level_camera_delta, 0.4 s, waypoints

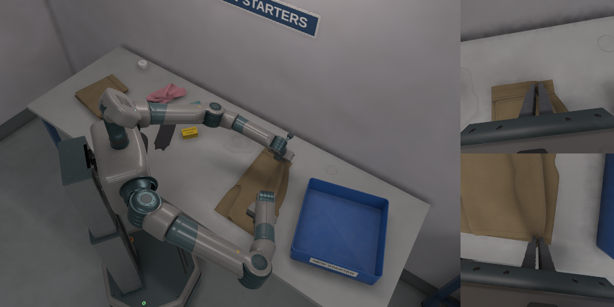R 157 1535 769, -6 100 -7, 81 0 -59, 7. L 317 1532 1196, 26 89 37, 81 0 -58, 8. Base. Camera 1565, 2 78 63, 100 -2 0

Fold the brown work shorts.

R500505500500500499501 L500502500499501500497 B500500500
